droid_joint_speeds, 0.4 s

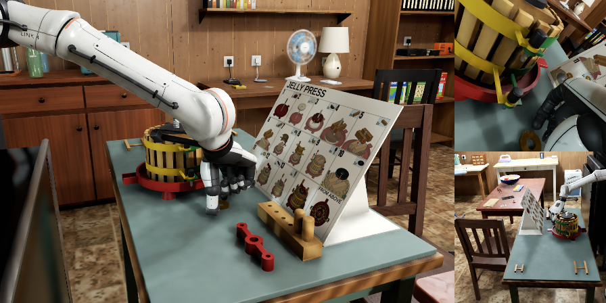R joints 32 51 68 25 70 -119, 717 -249 10, 2 1 -100, 70 71 2, 27, tips 23 33 155, 24 100 156, 9 62 105, -14 57 94, -30 55 85. Torso joints 400. Base. Camera 354 -974 414, 44 84 -31, 89 -46 0

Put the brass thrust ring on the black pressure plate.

[0.00, 0.01, -0.01, 0.00, 0.01, 0.00, 0.88, 0.001, 0.017, 0.002, 0.003, -0.015, 0.000, 0.000, 0.000, 0.000, 0.000, 0.000, 0.000, 0.000, 0.000, 0.000, 0.000, 0.000, 0.000, 0.000]
